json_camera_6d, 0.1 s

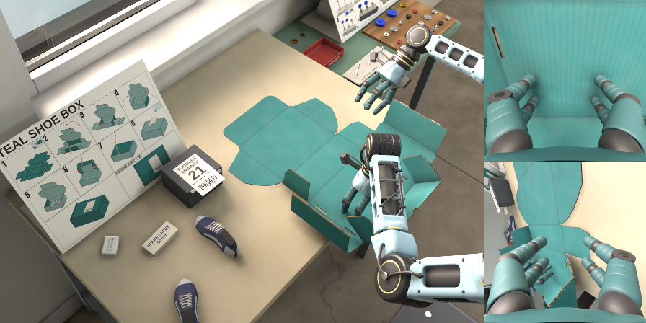R 358 -163 1406, -58 76 29, 56 10 82, 52, tips 18 -34 131, 19 34 131, -19 34 131, -19 -34 131. L 310 104 1278, -1 61 79, 69 -57 45, 83, tips 18 50 131, 19 -50 131, -19 -50 131, -19 49 131. Base. Camera 1866, 1 -61 -79
{"right": {"position": [0.358, -0.163, 1.406], "rotation": [-0.599, -0.636, 0.486, 0.557, 0.105, 0.824], "gripper": 0.052, "thumb": [0.018, -0.034, 0.131], "index": [0.019, 0.034, 0.131], "middle": [-0.019, 0.034, 0.131], "ring": [-0.019, -0.034, 0.131]}, "left": {"position": [0.310, 0.104, 1.278], "rotation": [-0.726, -0.551, 0.412, 0.688, -0.571, 0.448], "gripper": 0.083, "thumb": [0.018, 0.050, 0.131], "index": [0.019, -0.050, 0.131], "middle": [-0.019, -0.050, 0.131], "ring": [-0.019, 0.049, 0.131]}, "base": [0.000, 0.000, 0.000]}

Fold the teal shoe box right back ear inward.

{"right": {"position": [0.357, -0.162, 1.407], "rotation": [-0.599, -0.635, 0.487, 0.558, 0.105, 0.823], "gripper": 0.052, "thumb": [0.019, -0.034, 0.131], "index": [0.019, 0.034, 0.131], "middle": [-0.019, 0.034, 0.131], "ring": [-0.019, -0.034, 0.131]}, "left": {"position": [0.310, 0.111, 1.285], "rotation": [-0.726, -0.548, 0.415, 0.687, -0.570, 0.450], "gripper": 0.087, "thumb": [0.018, 0.052, 0.131], "index": [0.019, -0.052, 0.131], "middle": [-0.019, -0.051, 0.131], "ring": [-0.019, 0.051, 0.131]}, "base": [0.000, 0.000, 0.000]}
